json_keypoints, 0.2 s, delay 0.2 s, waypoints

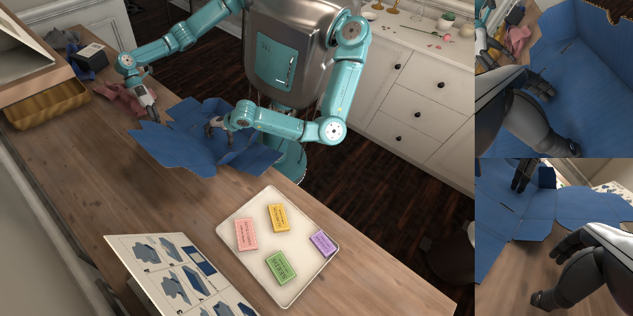R 593 -222 834, 3 17 -99, 22 96 17, 59, tips 15 9 124, 21 83 125, 4 82 126. L 468 31 816, 7 0 -100, -14 99 -1, 81, tips 15 2 124, 21 -94 125, 4 -93 125. Base. Camera 910 531 1575, -45 -41 -80, -70 71 3
{"right": {"points": [588.8, -242.5, 952.3, 584.2, -260.1, 827.3, 601.5, -184.3, 840.9], "thumb": [15.0, 8.6, 124.4], "index": [20.8, 82.8, 125.3], "middle": [4.0, 82.4, 125.5]}, "left": {"points": [458.9, 31.3, 935.9, 460.6, 81.2, 815.7, 474.9, -18.7, 816.8], "thumb": [14.8, 2.5, 123.8], "index": [21.0, -93.8, 125.0], "middle": [3.8, -93.2, 125.0]}, "base": [0.0, 0.0, 0.000]}

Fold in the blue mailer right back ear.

{"right": {"points": [541.1, -219.6, 956.9, 535.3, -249.8, 832.5, 553.0, -162.4, 842.8], "thumb": [15.1, 2.3, 124.5], "index": [20.7, 91.2, 125.3], "middle": [4.0, 91.2, 125.6]}, "left": {"points": [458.4, 33.7, 926.5, 460.2, 81.1, 806.1, 474.4, -14.9, 807.6], "thumb": [14.7, -1.5, 124.5], "index": [21.1, -91.8, 125.5], "middle": [3.7, -92.7, 125.3]}, "base": [-0.2, 0.0, 0.000]}
